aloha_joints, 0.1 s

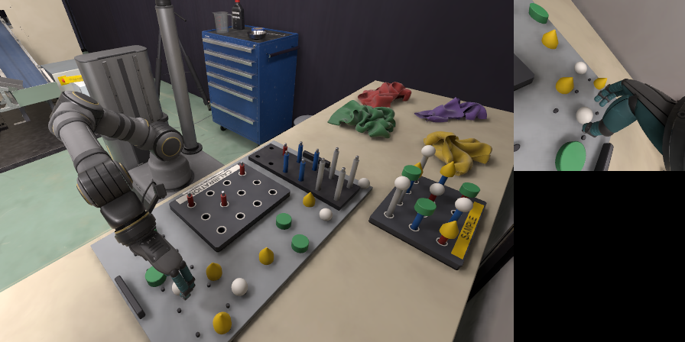R joints -89 -48 -96 90 -40 49 -12, 503 -222 55, 0 1 -100, 100 9 0, 44, tips 12 11 105, 20 68 106, 5 68 105. Torso joints 431. Base. Camera 799 -297 514, -57 55 -61, 70 71 -1
[-1.557, -0.838, -1.671, 1.577, -0.700, 0.860, -0.216, 0.55, 0.012, 0.011, 0.105, 0.020, 0.068, 0.106, 0.005, 0.068, 0.105, 0.431, 0.000, 0.000, 0.000]

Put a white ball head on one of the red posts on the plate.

[-1.552, -0.835, -1.669, 1.587, -0.700, 0.855, -0.213, 0.55, 0.012, 0.011, 0.105, 0.020, 0.068, 0.106, 0.005, 0.068, 0.105, 0.431, 0.000, 0.000, 0.000]
